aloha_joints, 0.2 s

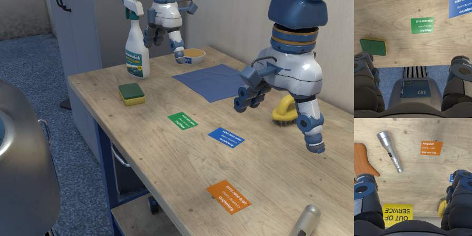R joints 26 29 5 83 -24 62 -102, 485 -419 227, 0 0 -100, 0 100 0, 115, tips 0 -72 116, 15 70 117, -15 70 117. L joints -29 47 -10 83 -13 59 119, 516 -3 214, 0 0 -100, 0 -100 0, 115, tips 0 72 116, 15 -71 117, -15 -71 117. Torso joints 297. Camera 120 -706 493, 44 73 -52, 85 -52 0
[-0.507, 0.822, -0.176, 1.448, -0.229, 1.024, 2.082, 1.00, 0.000, 0.072, 0.116, 0.015, -0.071, 0.117, -0.015, -0.071, 0.117, 0.453, 0.511, 0.084, 1.445, -0.414, 1.088, -1.777, 1.00, 0.000, -0.072, 0.116, 0.015, 0.070, 0.117, -0.015, 0.070, 0.117, 0.297]

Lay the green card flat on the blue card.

[-0.504, 0.803, -0.179, 1.465, -0.231, 1.023, 2.076, 1.00, 0.000, 0.072, 0.116, 0.015, -0.071, 0.117, -0.015, -0.071, 0.117, 0.435, 0.510, 0.075, 1.460, -0.414, 1.077, -1.718, 0.99, 0.000, -0.067, 0.116, 0.015, 0.064, 0.117, -0.015, 0.064, 0.117, 0.297]
